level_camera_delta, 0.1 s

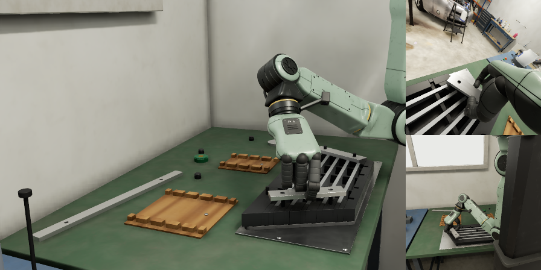R 189 357 868, 4 100 -1, 4 -1 -100, 14, tips 23 33 129, 23 78 131, 8 54 76, -13 52 67. Base. Camera 417, -1 25 97, 100 4 0

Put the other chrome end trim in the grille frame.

R500503499500500500486t500506497i501492497m500500500r500500500 B500500500
